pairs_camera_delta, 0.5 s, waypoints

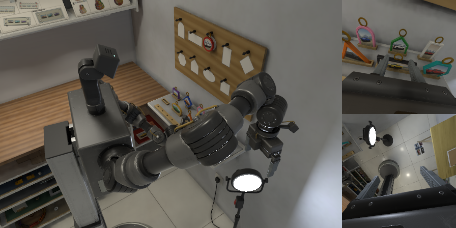R 290 152 892, 3 77 64, 37 58 -72, 110. L 174 88 1649, 79 -9 61, 56 52 -65, 52. Base. Camera 1209, -3 -77 -63

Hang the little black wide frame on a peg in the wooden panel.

R: position x=+0 y=+0 z=+0 | L: position x=+2 y=+2 z=+4 rotation rx=-0.1 ry=+0.2 rz=+0.0 | base forward=+0 left=+0 turn_left=+0.0
